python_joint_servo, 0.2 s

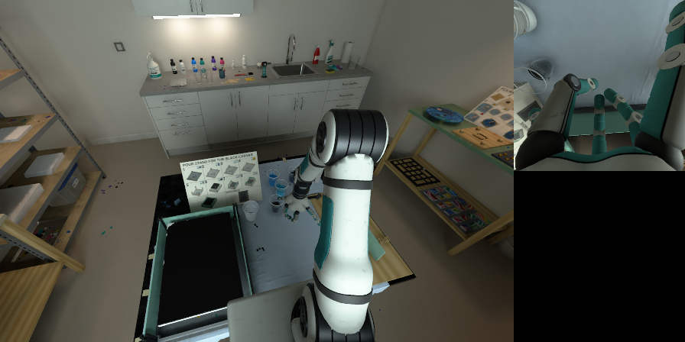R joints 16 32 119 4 33 -145, 479 -114 171, -6 6 -100, -58 81 8, 16, tips 0 -16 146, 112 -36 129, 9 13 146, -9 13 146, -110 -36 132. Torso joints 771. Base. Camera 22 168 961, 70 -16 -70, -23 -97 0
arm.servo_j([0.288, 0.561, 2.073, 0.068, 0.579, -2.535])
arm.gripper.move(0.016)
arm.move_thumb(0.000, -0.016, 0.146)
arm.move_index(0.112, -0.036, 0.129)
arm.move_middle(0.009, 0.013, 0.146)
arm.move_ring(-0.009, 0.013, 0.146)
arm.move_little(-0.110, -0.036, 0.132)
torso.move(0.771)
base.move(0.000, 0.000, 0.000)

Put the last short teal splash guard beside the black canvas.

arm.servo_j([0.411, 0.548, 2.088, 0.052, 0.561, -2.558])
arm.move_ring(-0.010, 0.013, 0.146)
arm.move_little(-0.113, -0.037, 0.128)
